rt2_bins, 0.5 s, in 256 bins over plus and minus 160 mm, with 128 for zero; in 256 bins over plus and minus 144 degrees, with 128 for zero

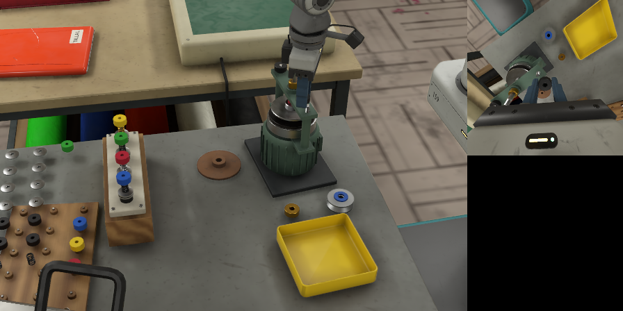R 558 124 246, 0 0 -100, 45 89 0, 26. Base. Camera 920 1184 1020, -16 -75 -64, -98 21 0

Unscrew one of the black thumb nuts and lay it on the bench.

0 194 177 89 128 128 77 255 128 128 128
